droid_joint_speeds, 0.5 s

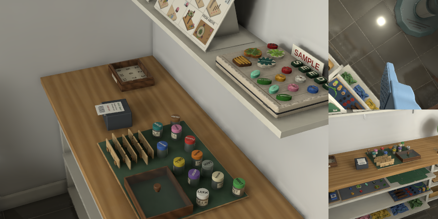R joints 44 18 124 0 38 -44, 338 -297 223, 0 0 -100, 0 100 0, 90. Torso joints 264. Base. Camera 57 -1008 1201, 74 37 -56, 45 -89 1

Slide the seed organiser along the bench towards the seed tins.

[0.00, 0.00, 0.00, 0.00, 0.00, 0.00, 0.00, 0.000, 0.274, -0.009, -0.007]
